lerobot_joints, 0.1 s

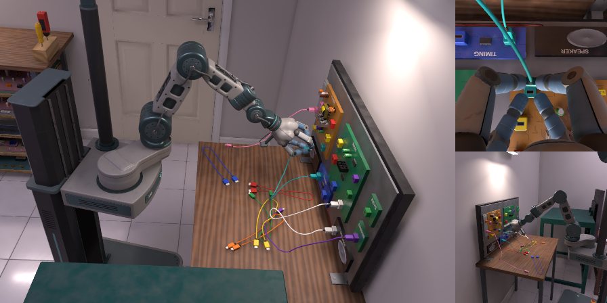R joints -58 42 19 117 3 -12 -42, 694 277 207, 82 17 -55, 23 77 59, 21, tips 0 -21 156, 20 0 156, 0 19 157, -20 0 157. Torso joints 580. Base. Camera 528 -918 1068, -9 78 -62, 98 18 9
{"j1.pos": -58.1, "j2.pos": 42.1, "j3.pos": 18.5, "j4.pos": 116.5, "j5.pos": 3.4, "j6.pos": -11.6, "j7.pos": -42.3, "grip.pos": 13, "thumb_x.pos": 0.0, "thumb_y.pos": -20.8, "thumb_z.pos": 156.2, "index_x.pos": 20.4, "index_y.pos": 0.0, "index_z.pos": 155.6, "middle_x.pos": 0.0, "middle_y.pos": 19.4, "middle_z.pos": 157.3, "ring_x.pos": -20.0, "ring_y.pos": 0.0, "ring_z.pos": 157.1, "t1.pos": 580.0, "forward.pos": 0.0, "left.pos": 0.0, "turn_left.pos": 0.0}

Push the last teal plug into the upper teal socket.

{"j1.pos": -58.1, "j2.pos": 41.4, "j3.pos": 20.3, "j4.pos": 114.4, "j5.pos": 5.1, "j6.pos": -14.6, "j7.pos": -42.0, "grip.pos": 4, "thumb_x.pos": 0.0, "thumb_y.pos": -4.4, "thumb_z.pos": 148.3, "index_x.pos": -6.8, "index_y.pos": 0.0, "index_z.pos": 139.4, "middle_x.pos": 0.0, "middle_y.pos": 19.7, "middle_z.pos": 157.4, "ring_x.pos": -20.3, "ring_y.pos": 0.0, "ring_z.pos": 157.2, "t1.pos": 580.0, "forward.pos": 0.1, "left.pos": 0.0, "turn_left.pos": 0.0}
